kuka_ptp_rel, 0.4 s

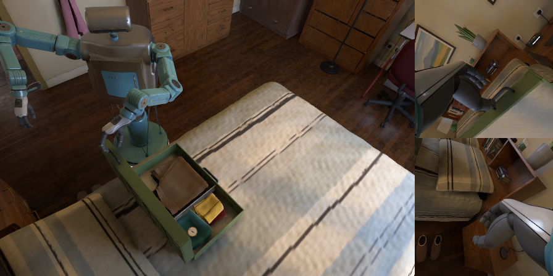R joints -10 113 14 119 83 -49 45, 472 -376 362, -7 0 -100, 100 0 -7, 36, tips 15 21 124, 21 72 125, 4 72 125. L joints 95 18 -48 59 67 -64 -18, 717 104 517, 39 -10 -92, -63 70 -34, 42, tips 15 -18 124, 21 -75 125, 4 -76 125. Torso joints 279. Base. Camera 1346 424 1409, -61 6 -79, 1 100 7

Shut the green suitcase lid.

R: GRIP(36.8)
L: PTP_REL {A1 -0.68, A2 -0.11, A3 -0.07, A4 -0.04, A5 -0.26, A6 0.64, A7 -0.17}
L: GRIP(31.1)
L: SET_thumb({thumb_x -0.1, thumb_y -5.0, thumb_z 0.0})
L: SET_index({index_x 0.0, index_y 5.1, index_z 0.0})
L: SET_middle({middle_x 0.0, middle_y 5.2, middle_z 0.0})
